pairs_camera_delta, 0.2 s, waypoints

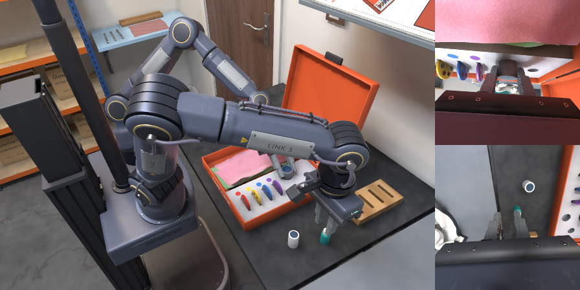R 235 170 650, 10 75 65, -43 -56 71, 23. L 211 79 913, 38 92 -5, 90 -35 26, 34. Base. Camera 725, -10 -75 -65

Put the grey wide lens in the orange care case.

R: position x=+0 y=+0 z=+0 rotation rx=+0.0 ry=+0.0 rz=-0.1 grip=+23 | L: position x=+0 y=+0 z=+2 rotation rx=+0.3 ry=-0.1 rz=+0.0 grip=+13 | base forward=+0 left=+0 turn_left=+0.0
